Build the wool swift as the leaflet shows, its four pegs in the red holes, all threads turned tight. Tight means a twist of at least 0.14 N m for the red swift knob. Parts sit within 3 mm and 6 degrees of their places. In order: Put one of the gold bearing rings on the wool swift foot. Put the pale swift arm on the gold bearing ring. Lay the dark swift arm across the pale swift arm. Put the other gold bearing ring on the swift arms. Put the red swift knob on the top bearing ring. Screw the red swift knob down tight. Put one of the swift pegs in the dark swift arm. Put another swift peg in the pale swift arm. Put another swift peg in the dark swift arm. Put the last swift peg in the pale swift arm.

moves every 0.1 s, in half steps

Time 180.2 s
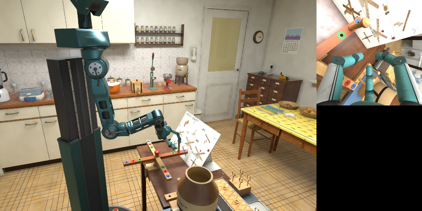C520 R530654507566575500555452431035t500474653i523513652m478513653e439617489

R488518394499512499500
R488520394499510499500
R488520394500510500500
R485520395500512500500
R487520393499512501500
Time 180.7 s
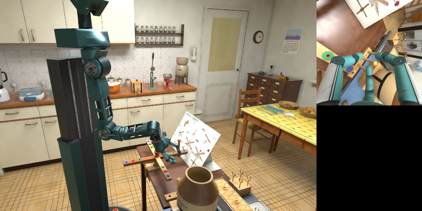C520 R527659478566575495548452426035t500474653i523513652m478513653e434617486

R488522394499512501500
R492524398499510499500
R502532418499508499500
R513540441499506501500
R520544467499504501500
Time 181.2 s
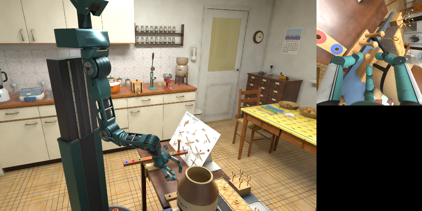C520 R527667457566575490543452423035t500474653i523513652m478513653e438617482

R523542486
R518534498
R513522501
R506510500
hold
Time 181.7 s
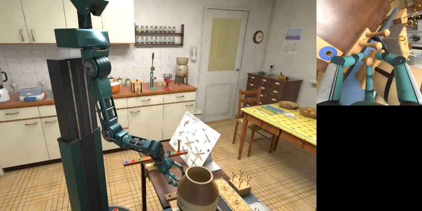C520 R531674456566574490542452423035t500474653i523513652m478513653e442616480

hold
R503500500t500504500i498499500m503498500
R506500497t500506500i496498500m505497500
hold
R501500499t500506500i496498500m505497500
Rt500506500i496498500m505497500
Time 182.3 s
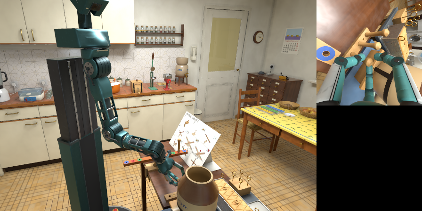C520 R532674455566574490542452423025t500480653i519511652m483510653e443616479

Rt500503500i496498500m505497500
Rt500500499i496498500m501500499
Ri496497500
Ri496497500
Rt500502500i499500500m503498499
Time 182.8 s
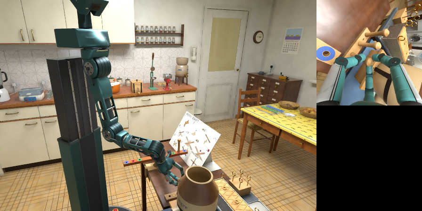C520 R532674455566574490542452423021t500480653i514508653m483510653e443616479

Rt500508497i493496496m511494495
Rt500514494i486492491m518490491
R500498500m516490491
R500486500
R500470503m516490491
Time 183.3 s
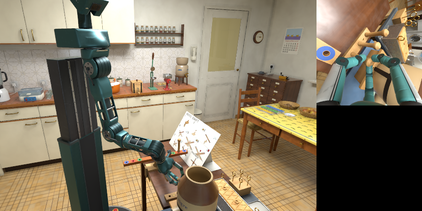C520 R532672455566574490542452423017t500482652i513507652m485509652e443616479

R499458513500498500500t500513494
R498452528500492500500i486492492m517490491
R497450554500490500500
R497452578500490500500t500514493i485492491m517489490
R496456594500488500500t500516493i484490490m519488489
